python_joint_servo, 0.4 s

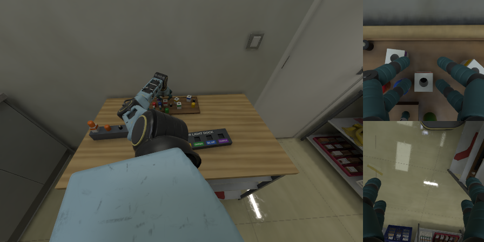R joints 128 50 -117 116 -67 83 149, 411 -181 274, 0 0 -100, 0 100 0, 112, tips 19 -66 131, 19 66 131, -19 66 131, -19 -66 131. L joints -40 51 63 66 47 -65 113, 157 831 76, 10 46 -88, 97 -23 0, 36, tips 19 26 131, 19 -26 131, -19 -26 131, -19 26 131. Torso joints 719. Base. Head 74 47. Camera 73 78 618, 18 65 -74, 96 -27 0
right.servo_j([2.242, 0.869, -2.044, 2.025, -1.167, 1.453, 2.601])
right.gripper.move(0.112)
right.move_thumb(0.019, -0.066, 0.131)
right.move_index(0.019, 0.066, 0.131)
right.move_middle(-0.019, 0.066, 0.131)
right.move_ring(-0.019, -0.066, 0.131)
left.servo_j([-0.692, 0.890, 1.094, 1.149, 0.814, -1.136, 1.971])
left.gripper.move(0.036)
left.move_thumb(0.019, 0.026, 0.131)
left.move_index(0.019, -0.026, 0.131)
left.move_middle(-0.019, -0.026, 0.131)
left.move_ring(-0.019, 0.026, 0.131)
torso.move(0.719)
base.move(0.000, 0.000, 0.000)
head.move(1.295, 0.825)

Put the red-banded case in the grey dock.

right.servo_j([2.243, 0.869, -2.043, 2.024, -1.165, 1.456, 2.601])
left.servo_j([-0.687, 0.891, 1.038, 1.110, 0.831, -1.076, 1.977])
left.gripper.move(0.037)
left.move_index(0.019, -0.027, 0.131)
left.move_middle(-0.019, -0.027, 0.131)
left.move_ring(-0.019, 0.027, 0.131)
torso.move(0.718)
head.move(1.292, 0.824)
